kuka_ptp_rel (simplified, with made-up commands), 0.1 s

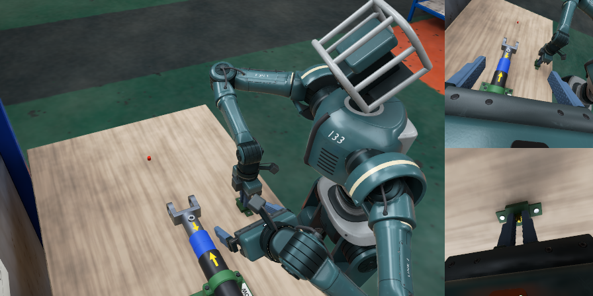R joints 92 24 -108 122 -98 75 -96, 317 -52 29, 1 -1 -100, -25 97 -1, 12. L joints 53 67 -10 102 -55 91 -28, 413 281 358, 23 -82 -52, -95 -32 7, 110. Torso joints 486. Base. Camera 573 798 1021, -15 -74 -66, -98 19 2

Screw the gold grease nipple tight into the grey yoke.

R: PTP_REL {A1 0.59, A2 0.16, A3 0.63, A4 0.32, A5 0.87, A6 0.48, A7 -0.06}
R: GRIP(8.3)
